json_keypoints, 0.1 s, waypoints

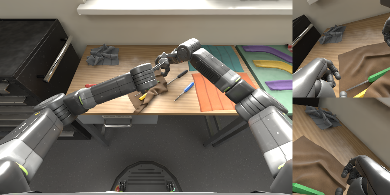R 606 -75 832, -9 16 -98, 89 46 -1, 13, tips 18 27 107, 18 67 108, 6 44 74, -10 40 66, -21 39 59. L 478 38 858, 10 -12 -99, -77 -64 0, 16, tips 17 -25 107, 17 -69 108, 6 -43 74, -10 -40 66, -21 -40 59. Base. Head 0 52. Camera 101 -1 1338, 56 0 -83, 0 -100 0
{"right": {"points": [617.1, -93.9, 950.3, 591.5, -82.9, 832.4, 620.9, -67.5, 832.2], "thumb": [17.6, 27.0, 106.8], "index": [17.8, 66.6, 108.2], "middle": [6.4, 43.8, 74.3], "ring": [-9.7, 40.2, 65.8], "little": [-21.5, 39.2, 59.5]}, "left": {"points": [466.1, 52.8, 976.8, 464.2, 27.0, 858.2, 491.7, 49.9, 858.2], "thumb": [16.9, -25.1, 106.6], "index": [17.3, -68.6, 107.6], "middle": [6.2, -43.1, 74.2], "ring": [-9.7, -39.9, 65.9], "little": [-21.0, -39.6, 59.4]}, "base": [0.0, 0.0, 0.000], "head": [0.000, 0.907]}

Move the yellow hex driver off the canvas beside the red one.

{"right": {"points": [622.0, -76.0, 945.0, 596.0, -62.6, 827.4, 626.3, -47.8, 827.2], "thumb": [17.6, 27.1, 106.7], "index": [17.8, 66.2, 108.2], "middle": [6.4, 43.9, 74.2], "ring": [-9.8, 40.5, 65.7], "little": [-20.8, 39.4, 59.2]}, "left": {"points": [460.3, 33.1, 971.7, 459.7, 6.5, 853.3, 486.2, 30.4, 853.2], "thumb": [16.9, -24.9, 106.6], "middle": [6.2, -43.1, 74.3], "little": [-20.8, -39.6, 59.5]}, "head": [-0.002, 0.906]}
